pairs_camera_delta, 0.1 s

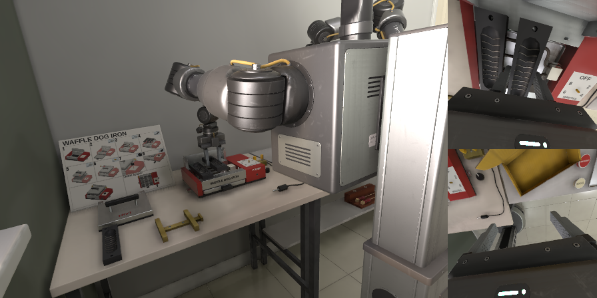R 396 -201 1082, 9 96 27, 87 -21 45, 110. L -45 54 1087, 9 96 27, 90 -20 39, 46. Base. Camera 452, -9 -96 -27

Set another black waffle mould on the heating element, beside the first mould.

R: position x=+0 y=+0 z=+0 | L: position x=+1 y=+2 z=+0 rotation rx=+0.1 ry=-0.1 rz=+0.1 grip=-10 | base forward=+0 left=+0 turn_left=+0.0
